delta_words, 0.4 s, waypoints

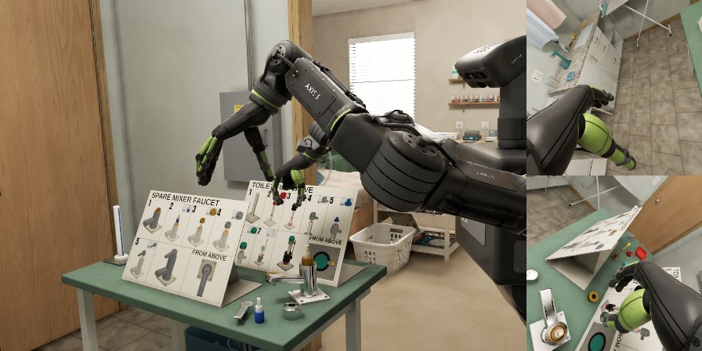R 59 307 1384, -1 100 0, -86 -1 51, 44, tips 15 17 125, 24 77 125, 6 76 125, -10 40 66, -21 39 59. L -54 150 904, 0 100 0, 99 0 -10, 96, tips 15 12 123, 21 -106 124, 4 -106 125, -13 -107 122, -28 -104 102. Base. Camera 572, -1 16 99, 100 5 0

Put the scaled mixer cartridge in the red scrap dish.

R right 44 down 60 near 61 ccw 13 close 1t500500500i500500500m500500500r500500500l500500500 L right 0 tipaway 0 B500500500
